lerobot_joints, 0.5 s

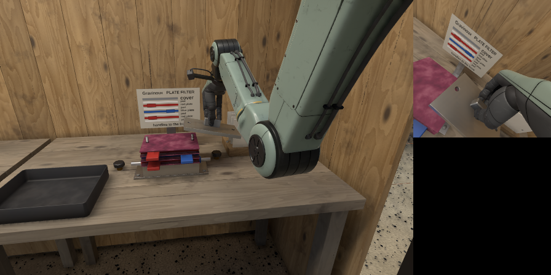R joints 54 14 109 -4 -85 6, 416 -461 1015, 0 0 -100, 48 -88 1, 12, tips 20 38 147, 27 69 150, 5 69 150, -16 68 145. Torso joints 763. Base. Camera 158 280 1261, 32 -87 -37, -94 -35 0
{"j1.pos": 54.4, "j2.pos": 14.0, "j3.pos": 108.6, "j4.pos": -3.9, "j5.pos": -85.4, "j6.pos": 5.7, "grip.pos": 10, "thumb_x.pos": 19.9, "thumb_y.pos": 38.3, "thumb_z.pos": 147.5, "index_x.pos": 26.9, "index_y.pos": 69.4, "index_z.pos": 149.6, "middle_x.pos": 5.3, "middle_y.pos": 68.8, "middle_z.pos": 150.2, "ring_x.pos": -16.0, "ring_y.pos": 68.5, "ring_z.pos": 144.5, "t1.pos": 763.4, "forward.pos": 0.0, "left.pos": 0.0, "turn_left.pos": 0.0}

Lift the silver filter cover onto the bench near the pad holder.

{"j1.pos": 72.4, "j2.pos": 11.4, "j3.pos": 106.1, "j4.pos": 7.6, "j5.pos": -80.5, "j6.pos": -11.3, "grip.pos": 0, "thumb_x.pos": 23.3, "thumb_y.pos": 68.3, "thumb_z.pos": 135.5, "index_x.pos": 26.8, "index_y.pos": 49.9, "index_z.pos": 141.2, "middle_x.pos": 5.8, "middle_y.pos": 58.5, "middle_z.pos": 145.2, "ring_x.pos": -15.3, "ring_y.pos": 66.5, "ring_z.pos": 143.3, "t1.pos": 763.7, "forward.pos": 0.1, "left.pos": 0.0, "turn_left.pos": 0.0}
